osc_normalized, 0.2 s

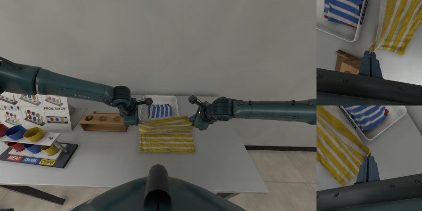R 493 -165 135, 51 23 -83, 81 -45 37, 2. L 486 102 133, 29 -11 -95, -96 -6 -29, 2. Base. Head 0 43. Camera 112 0 584, 73 0 -68, 0 -100 0

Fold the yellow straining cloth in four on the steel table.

[0.111, 0.006, 0.006, 0.009, 0.024, -0.074, 1.00, 0.114, 0.011, -0.002, 0.001, 0.049, -0.001, 1.00, 0.000, 0.000, 0.000, 0.000, 0.000]
